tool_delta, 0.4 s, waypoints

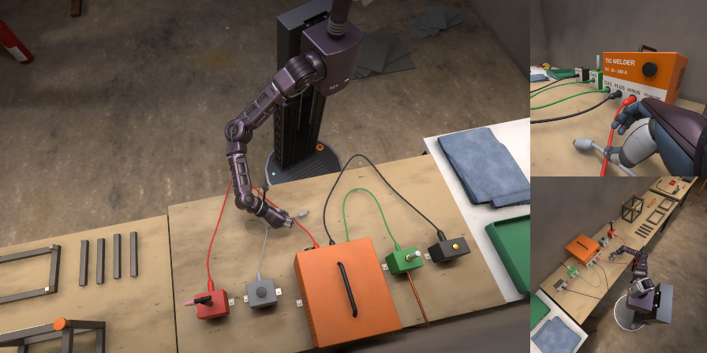R 57 1207 407, 61 75 24, 55 -19 -82, 25, tips 12 20 104, 20 58 105, 5 58 106, -9 33 55, -18 33 50. Base. Camera 2123, -3 90 44, 100 3 0

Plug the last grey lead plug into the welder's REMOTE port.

R525504522498483506501t500499500i500501501m500500500r500500499l500500500 B500500500
